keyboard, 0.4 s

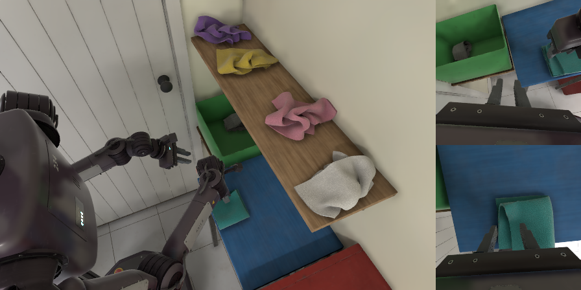R -21 944 490, 20 98 5, 36 -2 -93, 44. L -157 868 609, 62 75 24, 11 22 -97, 22. Base. Camera 1800, -4 79 61, 100 5 0

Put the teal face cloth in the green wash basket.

R> d1 r47 s35 i4 q1 l7
